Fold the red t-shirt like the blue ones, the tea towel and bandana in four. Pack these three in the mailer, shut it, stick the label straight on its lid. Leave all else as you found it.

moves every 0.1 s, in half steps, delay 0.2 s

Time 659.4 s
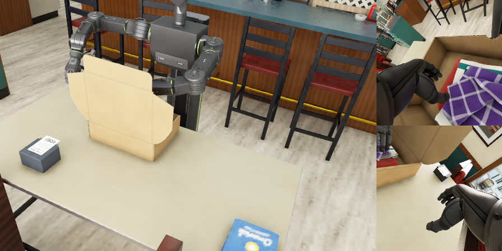C535 R376712628501600500484500401059t513504605i517575605m503575606r490575603l477576591e383665726 L445732589508599489562486422040t512487604i518434605m503435605r489434602l477432592e527673580

L512498496
hold
hold
hold
hold
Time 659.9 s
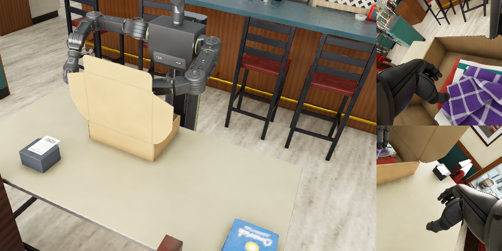C535 R374712629501600500484500401059t513504605i517575605m503575606r490575603l477576591e381665727 L446732589509599489562486422040t512487604i518434605m503435605r489434602l477432592e527674580

hold
L499500503499498498500
L496500502496496497500
L490502503492492493500
L484504504488488490500
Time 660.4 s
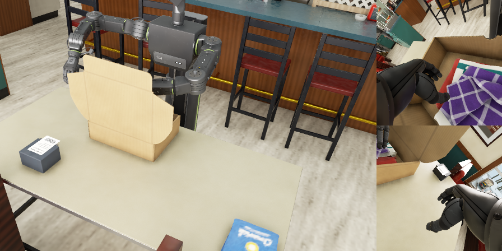C535 R374712629501600500484500401059t513504605i517575605m503575606r490575603l477576591e381665727 L446732589509599489562486423040t512487604i518434605m503435605r489434602l477432592e527674580

L480510506486484485500
L479512504483482484500
L480516506482482482500
L482518505480480483500
L487520505479480481500
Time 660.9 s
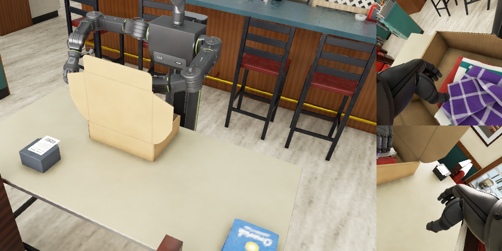C535 R374712629501600500484500401059t513504605i517575605m503575606r490575603l477576591e381665727 L443733589518597483566476429040t512487604i518434605m503435605r489434602l477432592e521671582

L490522503479480481500
L496526505481482480500
L499528503483482480500
L504530503483484480500e463518524
L505532502483486480500e464532525
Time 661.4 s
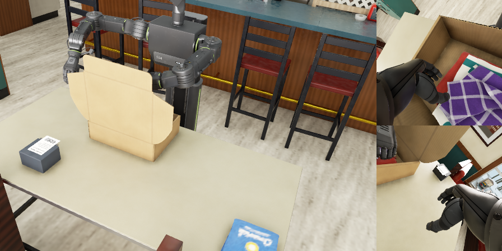C535 R374711629501600500484500401059t513504605i517575605m503575606r490575603l477576591e381665727 L440738590535590473571456444040t512487604i518434605m503435605r489434602l477432592e511669586

L507532501e476536519
L507528501494496492500e487534514
L507520501e495528507
L506512499e500524504
L504506500e499514503
